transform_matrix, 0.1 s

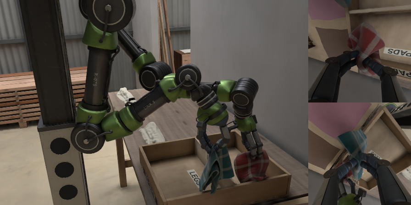R 340 -310 245, 7 7 -99, -70 71 0, 3, tips 0 -13 146, 12 7 148, -12 7 148. L 523 -261 156, 17 -36 -92, 13 93 -34, 5, tips 0 13 144, 12 -9 146, -12 -9 146. Base. Camera -14 -1011 685, 23 91 -35, 97 -26 -4
right matrix: -0.707 -0.703 0.071 0.340 -0.699 0.711 0.075 -0.310 -0.103 0.003 -0.995 0.245; gripper: 0.003; thumb: 0.000 -0.013 0.146; index: 0.012 0.007 0.148; middle: -0.012 0.007 0.148
left matrix: -0.977 0.131 0.166 0.523 0.064 0.931 -0.358 -0.261 -0.201 -0.340 -0.919 0.156; gripper: 0.005; thumb: 0.000 0.013 0.144; index: 0.012 -0.009 0.146; middle: -0.012 -0.009 0.146
base: 0.000 0.000 0.000

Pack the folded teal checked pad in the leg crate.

right matrix: -0.708 -0.703 0.071 0.340 -0.699 0.712 0.074 -0.310 -0.102 0.003 -0.995 0.245; gripper: 0.000; thumb: 0.000 0.005 0.138; index: 0.012 -0.009 0.140; middle: -0.012 -0.008 0.141
left matrix: -0.981 0.123 0.152 0.523 0.060 0.929 -0.365 -0.247 -0.186 -0.349 -0.918 0.155; gripper: 0.000; thumb: 0.000 0.002 0.139; index: 0.012 0.000 0.142; middle: -0.012 0.002 0.142
